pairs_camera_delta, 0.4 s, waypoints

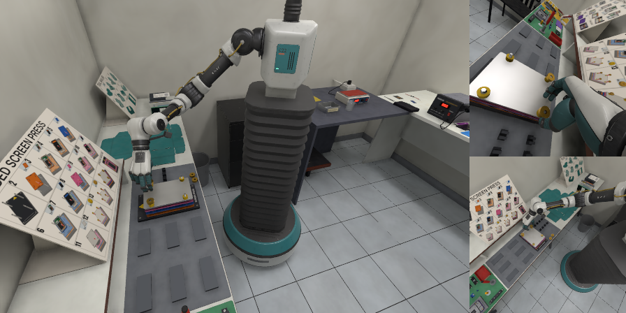R -335 107 868, -3 80 60, 14 59 -79, 43, tips 10 15 125, 24 73 125, 6 74 125, -10 40 66, -21 40 59. Base. Camera 702, 3 -80 -60

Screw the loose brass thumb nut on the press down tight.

position x=+8 y=-13 z=+9 rotation rx=-0.2 ry=+0.2 rz=-0.1 grip=-7 thumb thumb_x=+6 thumb_y=+6 thumb_z=+0 index index_x=+0 index_y=+0 index_z=-1 little little_x=+0 little_y=+0 little_z=+0 | base forward=+0 left=+0 turn_left=+0.0
